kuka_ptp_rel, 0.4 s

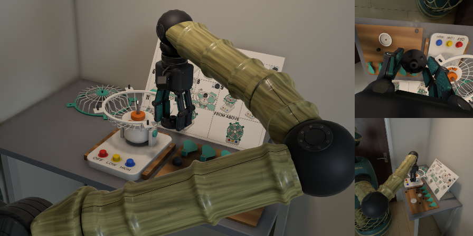R joints 156 66 47 122 -61 -96 70, 533 -360 1007, -1 -1 -100, 38 92 -1, 58. Torso joints 430. Camera -397 -619 1543, 84 22 -49, 28 -96 4

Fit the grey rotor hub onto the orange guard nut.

PTP_REL {A1 -5.37, A2 -11.82, A3 2.28, A4 -5.98, A5 4.02, A6 6.90, A7 4.88}
GRIP(47.0)
SET_torso({t1 -0.8})
